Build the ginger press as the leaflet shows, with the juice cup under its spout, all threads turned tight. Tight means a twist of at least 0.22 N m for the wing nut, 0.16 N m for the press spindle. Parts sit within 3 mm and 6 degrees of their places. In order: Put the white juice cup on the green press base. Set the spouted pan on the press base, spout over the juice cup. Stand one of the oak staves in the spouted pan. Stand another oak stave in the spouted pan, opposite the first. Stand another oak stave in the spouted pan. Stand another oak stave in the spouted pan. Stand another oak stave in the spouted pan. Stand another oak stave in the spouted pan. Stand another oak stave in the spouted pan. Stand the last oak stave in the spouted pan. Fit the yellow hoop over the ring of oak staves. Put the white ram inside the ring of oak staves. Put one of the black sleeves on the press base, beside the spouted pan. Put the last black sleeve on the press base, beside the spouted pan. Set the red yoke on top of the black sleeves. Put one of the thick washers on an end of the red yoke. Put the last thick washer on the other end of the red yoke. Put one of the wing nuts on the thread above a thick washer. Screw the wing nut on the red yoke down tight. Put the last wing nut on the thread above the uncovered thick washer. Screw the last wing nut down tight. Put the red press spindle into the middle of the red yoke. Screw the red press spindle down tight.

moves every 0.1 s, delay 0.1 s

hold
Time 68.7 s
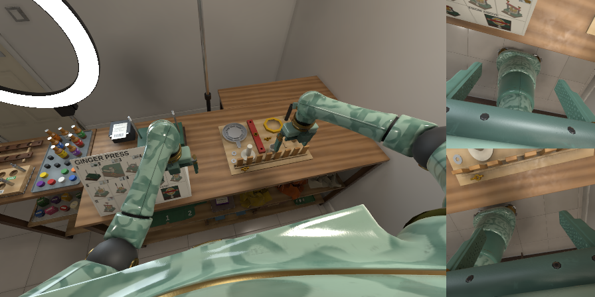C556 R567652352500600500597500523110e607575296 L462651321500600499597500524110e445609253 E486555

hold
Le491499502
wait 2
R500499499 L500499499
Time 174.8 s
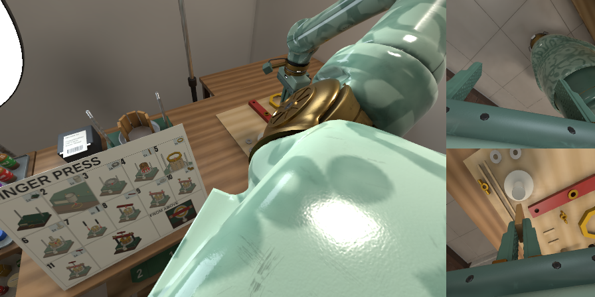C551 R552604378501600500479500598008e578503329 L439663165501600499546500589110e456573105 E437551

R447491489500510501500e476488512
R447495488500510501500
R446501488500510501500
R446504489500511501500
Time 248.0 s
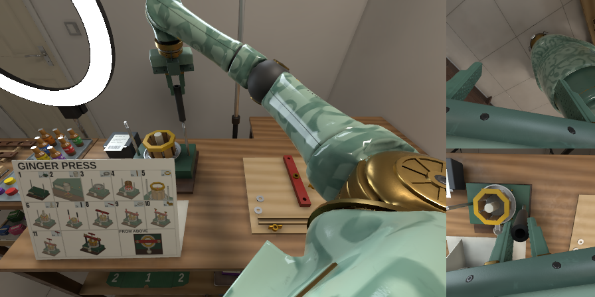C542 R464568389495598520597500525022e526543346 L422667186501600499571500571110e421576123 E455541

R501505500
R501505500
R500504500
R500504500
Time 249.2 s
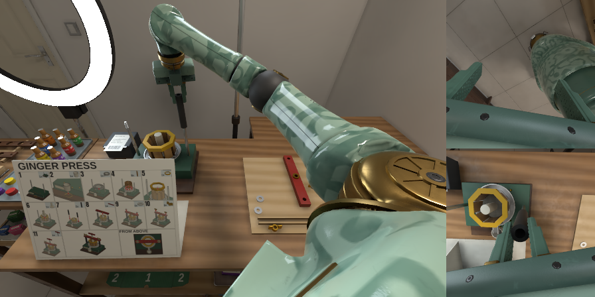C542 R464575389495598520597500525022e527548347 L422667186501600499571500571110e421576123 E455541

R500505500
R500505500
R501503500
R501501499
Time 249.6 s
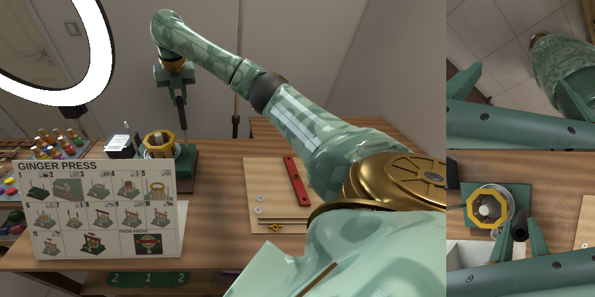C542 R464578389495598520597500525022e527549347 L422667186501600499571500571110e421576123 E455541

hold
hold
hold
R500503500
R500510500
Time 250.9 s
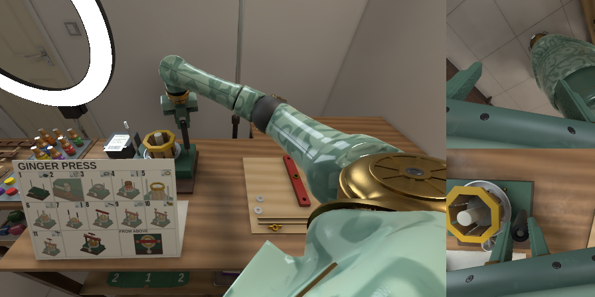C542 R464603389495598520597500525022e530562345 L422667186501600499571500571110e421576123 E455541

R500524500
R501515500
R501506500
R500501500
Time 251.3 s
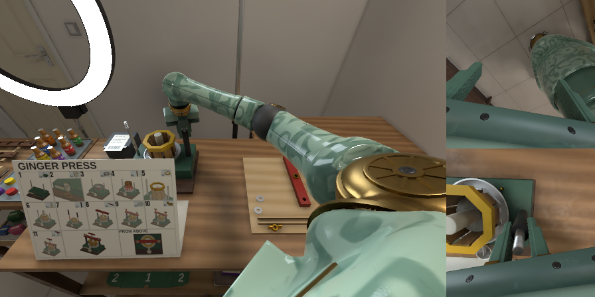C542 R464612389495598520597500525022e531567344 L422667186501600499571500571110e421576123 E455541

hold
hold
R500500500500500500520
hold
hold
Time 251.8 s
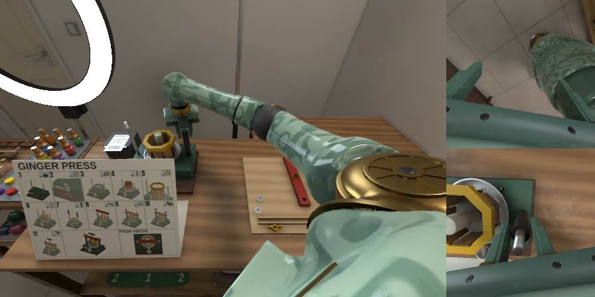C542 R464612389495598520597500525041e530567344 L422667186501600499571500571110e421576123 E455541

R500500500
R500495500
R500486499
R502477495
R504473488499500500500
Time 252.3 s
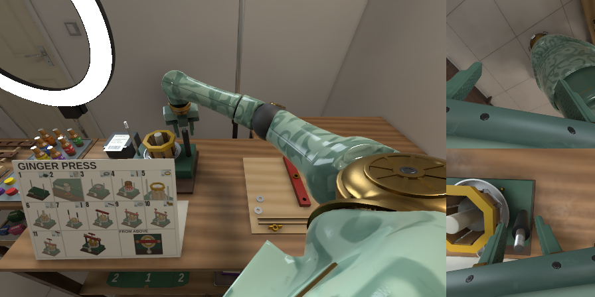C542 R464609389495598520597500525042e530566344 L422667186501600499571500571110e421576123 E455541

R509476481498500500500
R516486475497500499500
R526495473497500499500
R537502474497500499500
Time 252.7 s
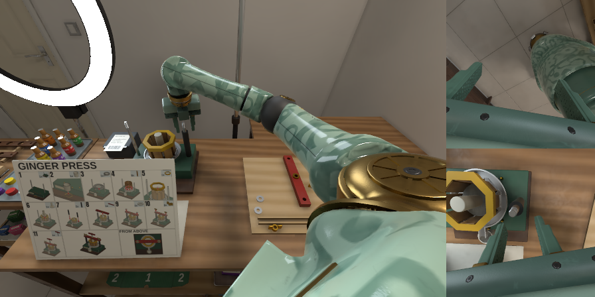C542 R468600381495598518597500525042e537562346 L422667186501600499571500571110e421576123 E455541

R545506478497500499500
R550508483497500499500
R553507489497500499500
R554506494497500499500
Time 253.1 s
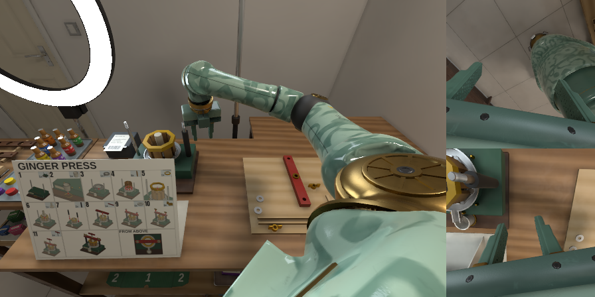C542 R486602372496599515597500525042e557561345 L422667186501600499571500571110e421576123 E455541

R554505497497500499500
R555505499497500499500
R555504501
R554502502498500499500
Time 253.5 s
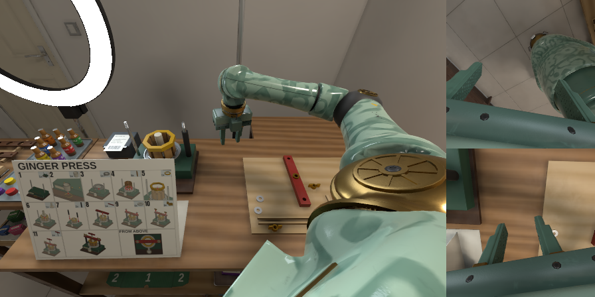C542 R509604370497599512597500525042e579555339 L422667186501600499571500571110e421576123 E455541

R554501503
R554502504498500500500
R554502504498500500500
R554501505498500499500
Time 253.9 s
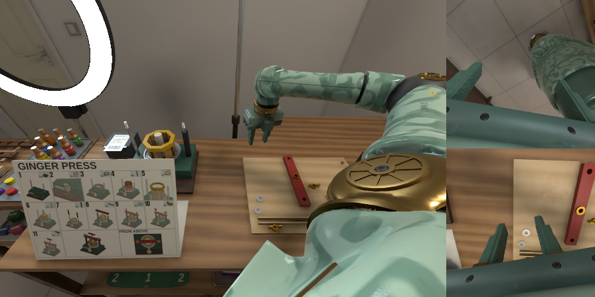C542 R533605371497600509597501525042e596542328 L422667186501600499571500571110e421576123 E455541

R554501505
R553501505499500499500
R553501505
R554501504499500499500
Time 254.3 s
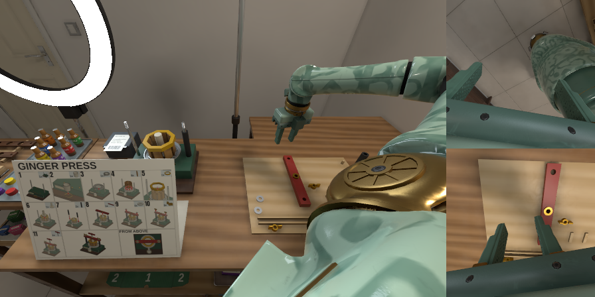C542 R557606373498600507597500525042e604530317 L422667186501600499571500571110e421576123 E455541

R554501504498500499500e509493484
R553502503e509498485
R553503503499500500500
R554503502499500499500
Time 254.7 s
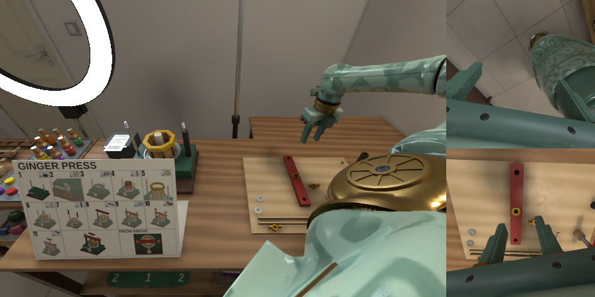C542 R580607375498600505597500525042e608527309 L422667186501600499571500571110e421576123 E455541

R554503501498500499500
R553504500
R553506499499500499500
R553506497499500499500
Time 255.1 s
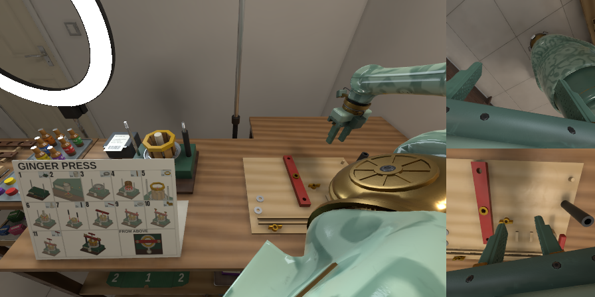C542 R604608376498600503597501525042e610527306 L422667186501600499571500571110e420576123 E455541

R551507496499500499500
R549509495499500499500
R539510494499500498500
R525509495499500498500
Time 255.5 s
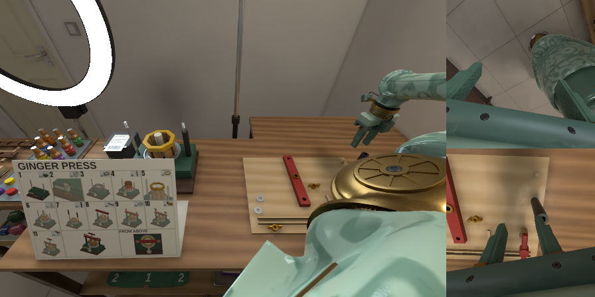C542 R627612374498600501597501525042e610532307 L422667186501600499571500571110e420576123 E455541

R512508497
R504508499
R500506500
R500503500
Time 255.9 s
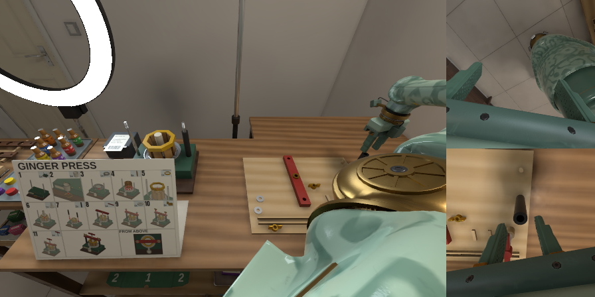C542 R634616372500600500597500525042e610535309 L422667186501600499571500571110e420576123 E455541

hold
hold
hold
R499506500
R499513500
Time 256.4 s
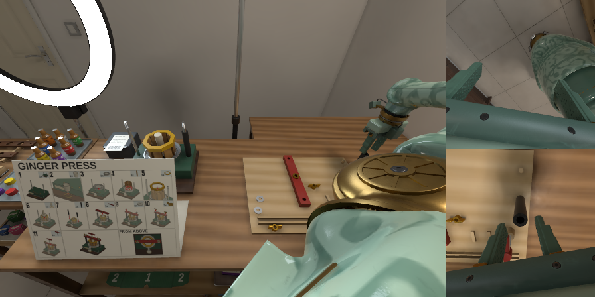C542 R634617372500600500597500525042e610535309 L422667186501600499571500571110e420576123 E455541

R499518501500499501500
R500520500
R500516500500500500500
R500510500
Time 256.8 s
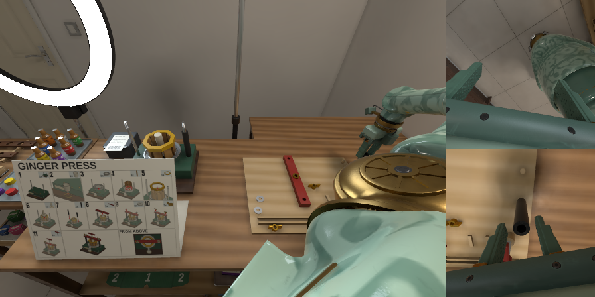C542 R634624373499600500597501526042e609539312 L422667186501600499571500571110e420576123 E455541

R500504500
hold
hold
hold
R500500500500500500460
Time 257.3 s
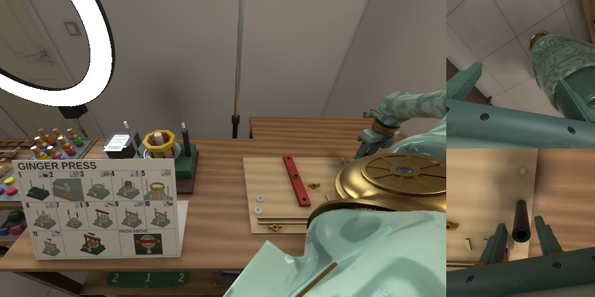C542 R634627373499600500597501526042e608540313 L422667186501600499571500571110e420576123 E455541

R500500500500500500460
R500500500500500500460
hold
hold
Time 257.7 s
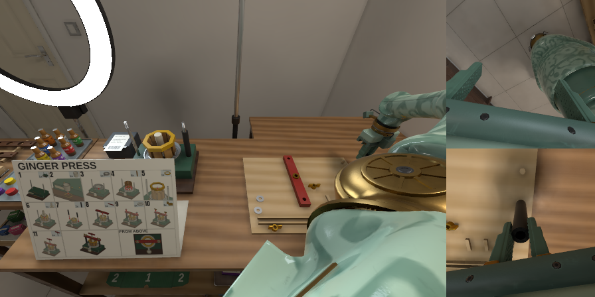C542 R634627373499600500597500526022e608540313 L422667186501600499571500571110e420576123 E455541

hold
R500490499
R498481499
R489476500500499500500
R476475501500498500500
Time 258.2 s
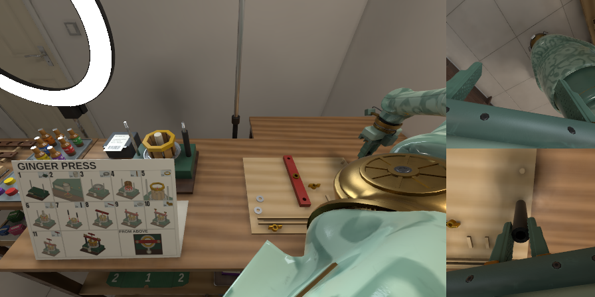C542 R633623372500600500597500526022e609538311 L422667186500600499571500571110e420576123 E455541

R464474501500498500500
R455475501500498501500e504486489
R451476502500498501500e501487493
R450476502500498501500e498487498
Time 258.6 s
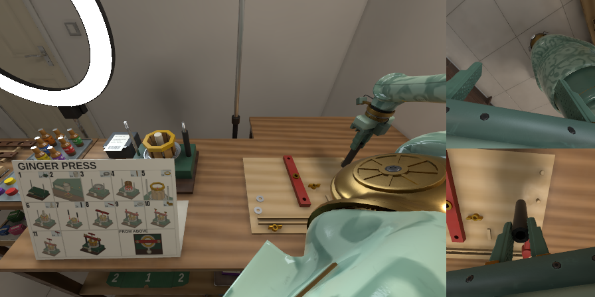C542 R619612373500600500596500529021e611530306 L422667186500600499571500571110e421576123 E455541

R450476501e497489501
R450476501499499501500
R451477502499498501500
R450477502
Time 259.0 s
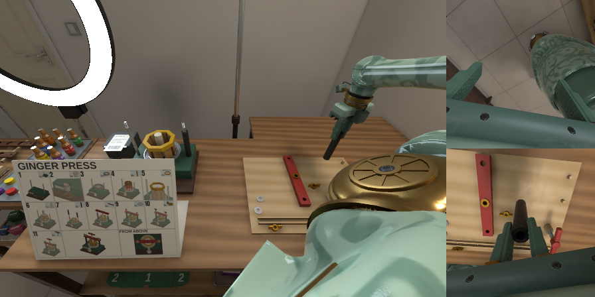C542 R597601374500600500595500531021e610525305 L422667186500600499571500571110e420576123 E455541

R450477502500499500500
R450477501500498500500
R451477501500498501500
R451477502500498501500e490509519
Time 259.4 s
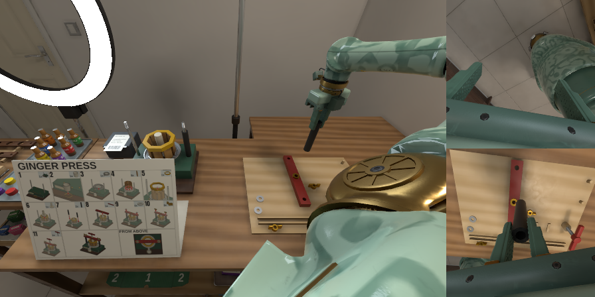C542 R576591375501600500594499533021e606522310 L422667186500600499571500571110e421576123 E455541

R451477502500498501500
R452478502500498501500
R462483501
R473488501500499500500
